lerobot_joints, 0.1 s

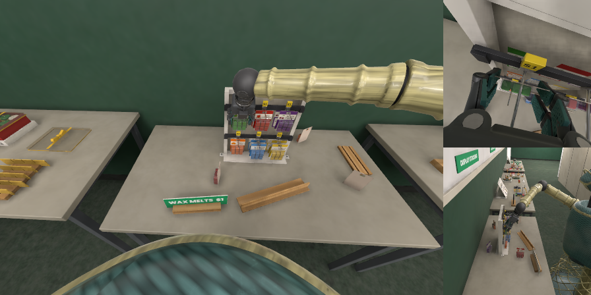R joints 110 5 81 103 -100 -67 72, 658 303 276, 42 25 -87, 51 -86 0, 72. Torso joints 557. Base. Head 33 45. Camera 118 44 688, 59 39 -71, 55 -84 0
{"j1.pos": 110.3, "j2.pos": 4.8, "j3.pos": 80.7, "j4.pos": 102.6, "j5.pos": -99.9, "j6.pos": -67.3, "j7.pos": 72.1, "grip.pos": 64, "t1.pos": 556.6, "forward.pos": 0.0, "left.pos": 0.0, "turn_left.pos": 0.0, "pan.pos": 33.3, "tilt.pos": 44.9}

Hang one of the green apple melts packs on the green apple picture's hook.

{"j1.pos": 110.5, "j2.pos": 4.8, "j3.pos": 80.4, "j4.pos": 103.0, "j5.pos": -100.6, "j6.pos": -67.3, "j7.pos": 72.6, "grip.pos": 78, "t1.pos": 556.6, "forward.pos": 0.0, "left.pos": 0.0, "turn_left.pos": 0.0, "pan.pos": 33.3, "tilt.pos": 44.8}
